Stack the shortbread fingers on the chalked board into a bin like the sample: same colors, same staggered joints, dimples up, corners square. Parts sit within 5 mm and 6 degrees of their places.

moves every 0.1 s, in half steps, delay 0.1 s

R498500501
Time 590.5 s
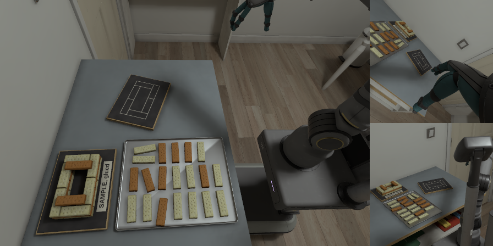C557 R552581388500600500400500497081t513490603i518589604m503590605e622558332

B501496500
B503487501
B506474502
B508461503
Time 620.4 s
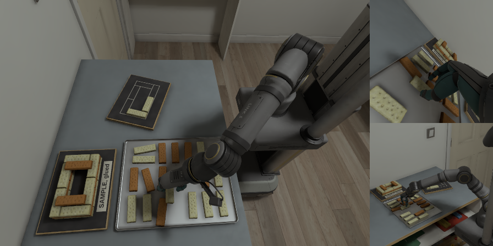C557 R498647288496600500400497494019t513517605i513561606m505536562e573576350

hold
R499500503
R499504503
R498508501
R498512501
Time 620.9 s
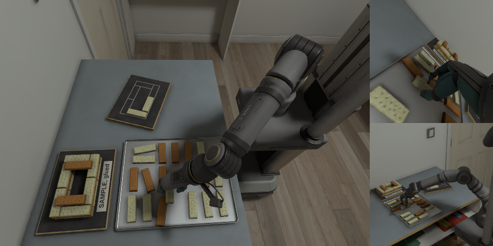C557 R498648288496600500400496494019t513517605i513561606m505536562e573576350

R500512500
R504510500
R509508500
R512508501
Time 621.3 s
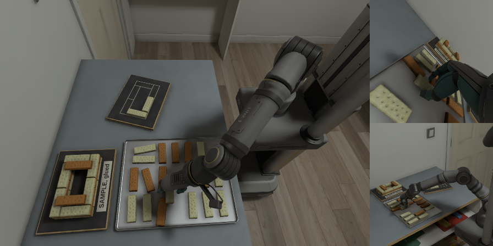C557 R499650287497600500400497494019t513517605i513561606m505536562e572577349

R512506503
R512506503
R512508503
R510510502
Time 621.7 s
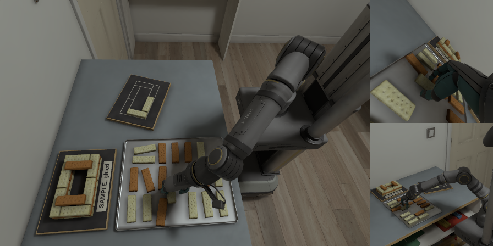C557 R501651288496600500400496494019t513517605i513561606m505536562e573576349

R503508501
R496506502
R494502501
hold
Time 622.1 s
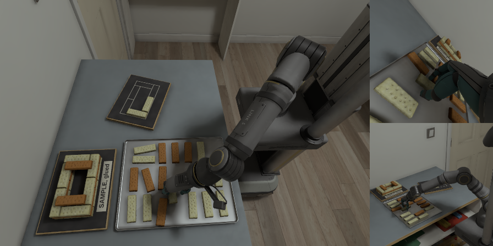C557 R501653288496600500400496494019t513517605i513561606m505536562e574576349

R496500502
hold
hold
R497498503500496500500
R494500505498490501500
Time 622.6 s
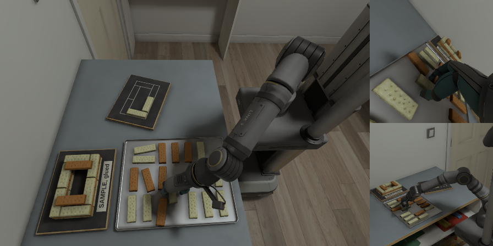C557 R501653288496600500400496494019t513517605i513561606m505536562e573577349

R489500505498484501500
R489504505500486500500
R493506503t500504500i500497500
R496506502t500506500i500495500
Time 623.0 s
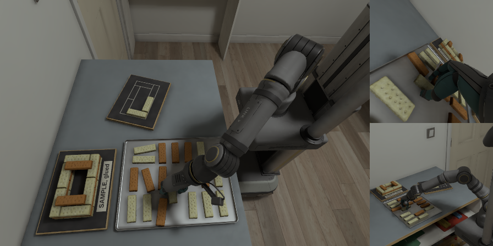C557 R499653288496600499401496487019t513517605i513561606m505536562e573576350

R499504503t500506500i500494500
R499502503t500506500i500494500
R499502503t500500499i500496500
Rt500504499i500495499m500500499
Rt500508498i501492497m500500498
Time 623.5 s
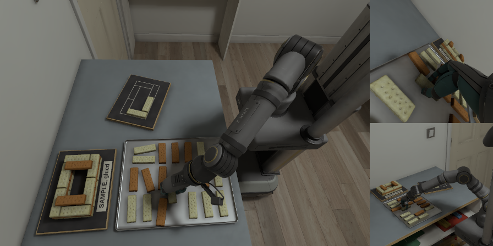C557 R499654288496600500401496486012t513522605i513556606m505536562e572576350

Rt501510498i502491497m500500497
Rt501511497i502490497m500500497
R499494503i501491498m500500497
R497480503m500500497
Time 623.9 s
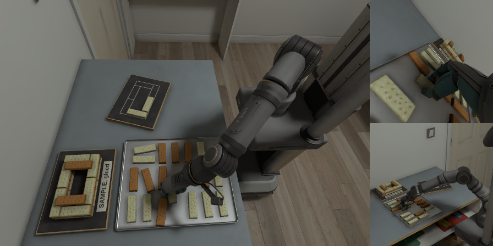C557 R499654288496600500401496486010t513523604i514555605m505536559e572576350

R492464512
R481448531498502501500i501489497m500500497
R468442554498506501500
R453444579500510500500
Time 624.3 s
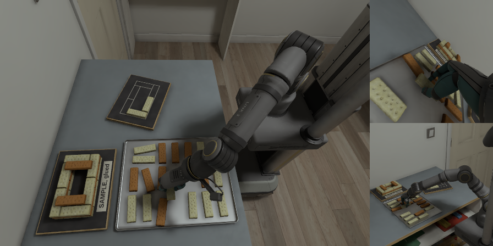C557 R498649290496600499401496487010t513524604i513556606m506537556e573575352

R445450600500512500500m500500498
R440460614500514500500
R441468622499514498500
R444474627500514500500t500509498m500501499
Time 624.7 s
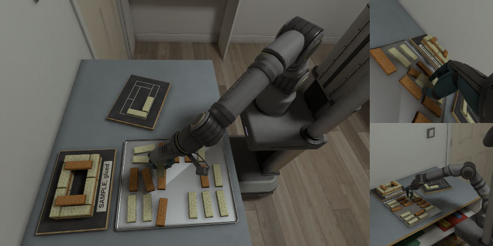C557 R489641306496600499400496494010t513524604i512555605m506537554e572571359

R450478631500516500500
R455482633500516500500
R461486635502516499500
R466490637502516499500
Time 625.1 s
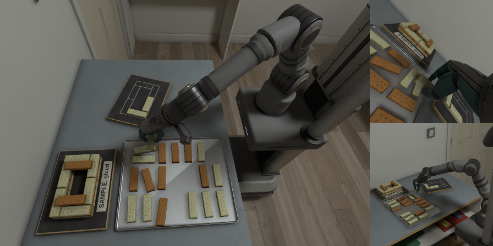C557 R481638326496600500400496502011t513523604i513555605m506537553e572567366

R471494637500514500500
R478498638500514500500
R483502640500516500500
R489504639500516500500
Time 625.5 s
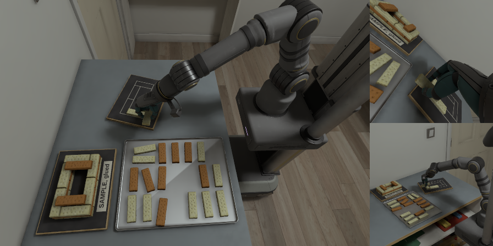C557 R476637348496600500401496510011t512523604i513555605m506537553e573565373

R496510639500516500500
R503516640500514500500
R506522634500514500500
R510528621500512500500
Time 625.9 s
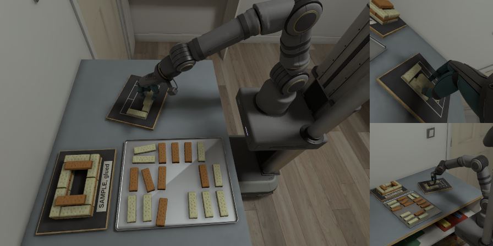C557 R475639370496600500402496518011t512523604i513555605m506537553e575564379

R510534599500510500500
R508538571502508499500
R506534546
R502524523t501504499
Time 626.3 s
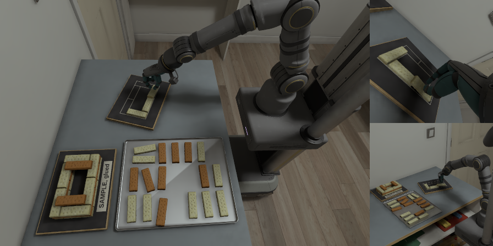C557 R477644385497600501403497524000t513531603i514546603m506537553e575563383

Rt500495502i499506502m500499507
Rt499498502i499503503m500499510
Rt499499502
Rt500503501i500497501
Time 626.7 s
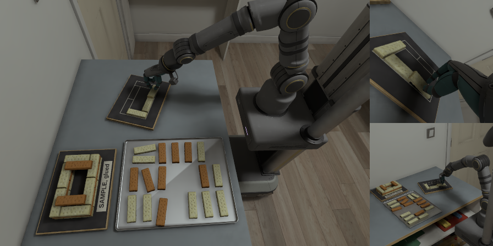C557 R477647387497600501403497524001t513529604i513549605m506536560e574564383

Rt500505500i501494500
Rt500504500
R500498500498500501500t500494500i499506499
R500496500495500503500t500486500i498516500
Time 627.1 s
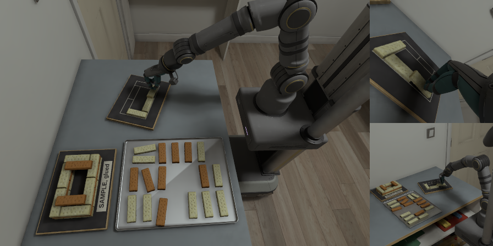C557 R477647387497600501403497524000t513533605i514545606m506536563e574564383

R502494499488498503500t500485500i499517500
R502496499482498504500i500511500
R501498497478498506500
R502498499477498506500
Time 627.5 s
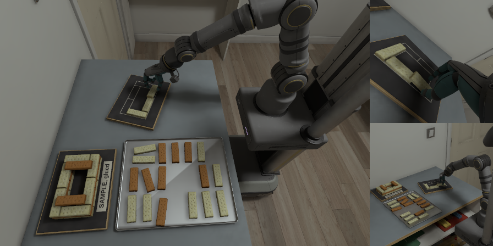C557 R477646386495600495403497524018t512518605i513561606m506537563e575563384

R501498497480498505500
R502498499488498503500
hold
hold
